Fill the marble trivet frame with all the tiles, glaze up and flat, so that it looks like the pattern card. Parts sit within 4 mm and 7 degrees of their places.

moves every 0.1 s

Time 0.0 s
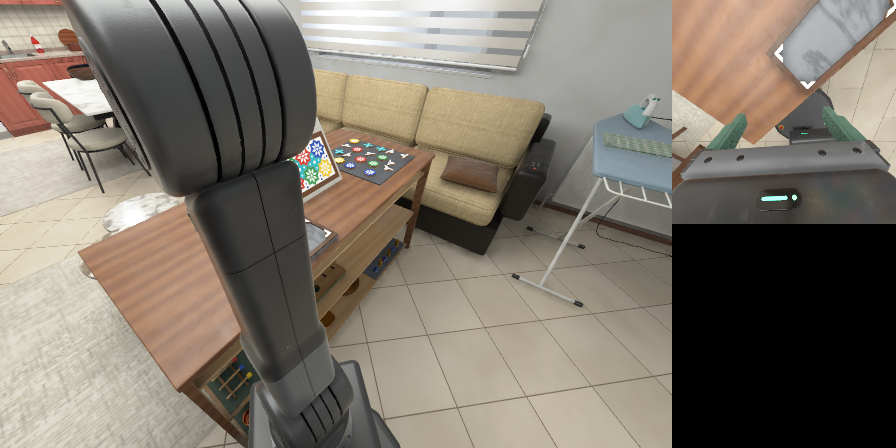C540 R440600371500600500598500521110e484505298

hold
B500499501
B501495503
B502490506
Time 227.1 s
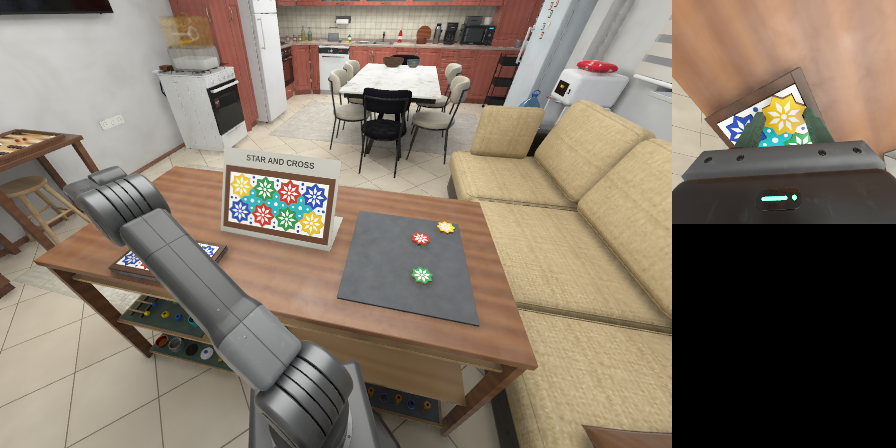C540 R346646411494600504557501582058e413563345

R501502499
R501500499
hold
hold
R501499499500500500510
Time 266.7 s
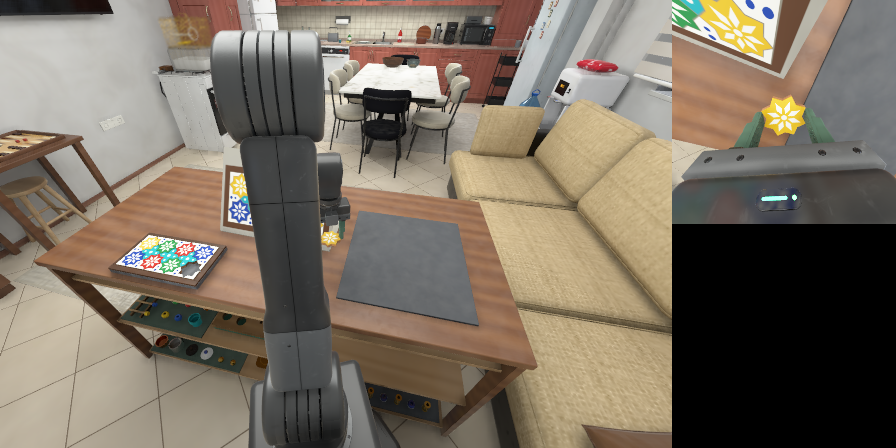C540 R496629397501600500598499520058e487511326

R449499490
R449500491
R449501491
R449501492
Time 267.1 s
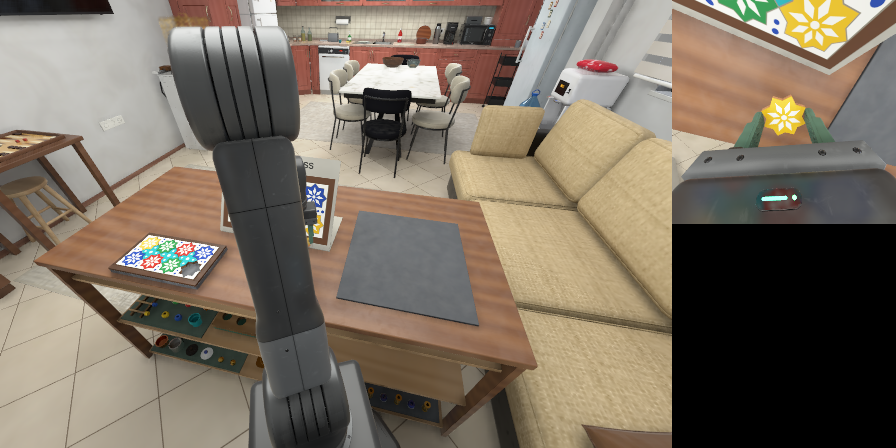C540 R473630392501600500598499519058e479511322

R449501493
R448502493500501501500
R448503493
R449503494
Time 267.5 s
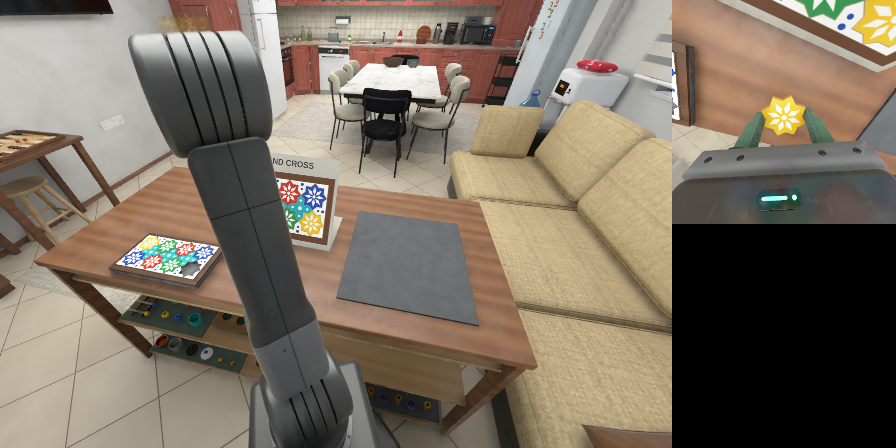C540 R450631389501600500598499518058e471512322

R449503494
R449504494
R448504495
R448506495
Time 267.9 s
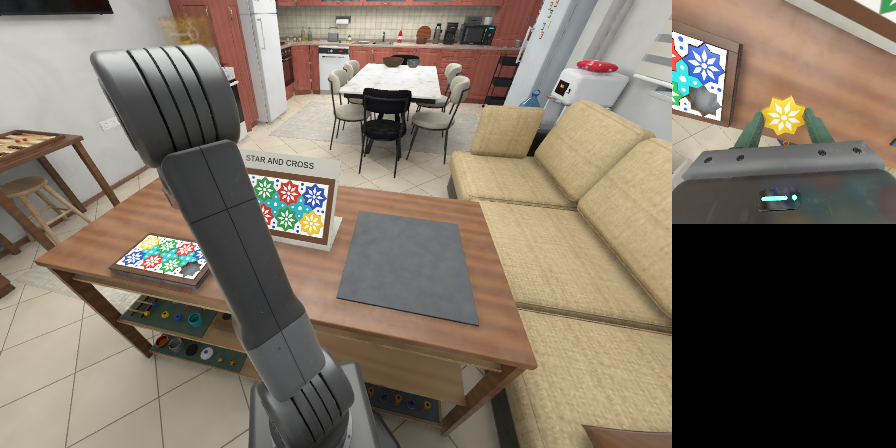C540 R428633387500600500598499518058e461515324

R449508494
R449511495500501501500
R450514495
R457515496
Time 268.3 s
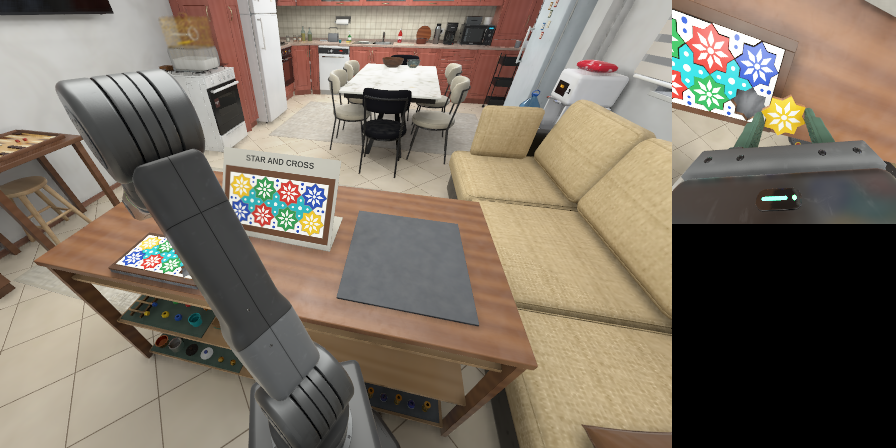C540 R405638384500600500598500517058e448521326

R465514497
R475511498
R484508498
R493503499
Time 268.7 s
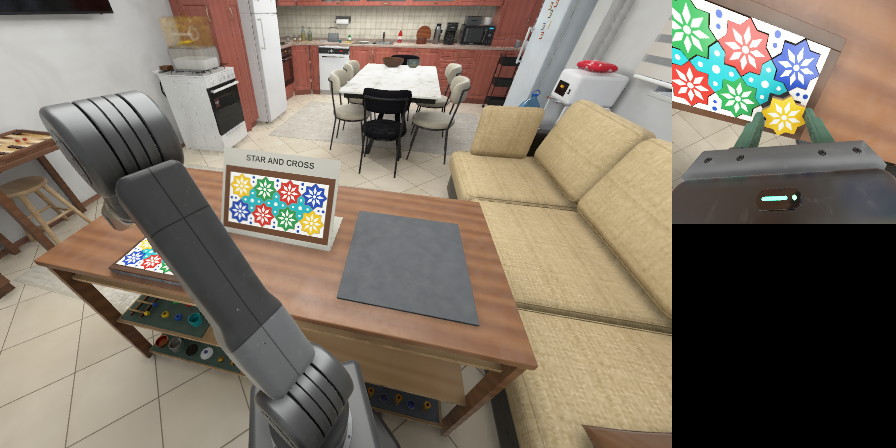C540 R393643383500600500598500517058e440526328

R498500499
hold
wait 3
R502499500
R503499500
